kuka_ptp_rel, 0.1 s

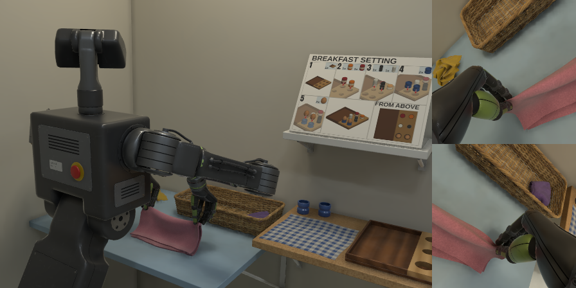R joints 68 30 -90 110 46 -82 82, 423 -59 104, -25 0 -97, 97 2 -25, 0, tips 14 37 126, 22 50 126, 4 50 125, -12 47 121, -27 49 109. L joints 81 48 -106 116 52 -67 80, 420 171 101, -27 -1 -96, -96 -2 27, 0, tips 15 -37 125, 22 -53 126, 4 -52 126, -12 -47 122, -28 -49 110. Torso joints 473. Base. Camera -708 -872 707, 81 53 -23, 55 -83 2

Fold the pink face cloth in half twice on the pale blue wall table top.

R: PTP_REL {A1 -0.82, A2 -0.77, A3 -0.34, A4 -3.15, A5 -1.51, A6 2.23, A7 -1.12}
L: PTP_REL {A1 -1.20, A2 -1.36, A3 0.05, A4 -3.55, A5 -0.64, A6 1.99, A7 -1.19}
L: GRIP(0.0)
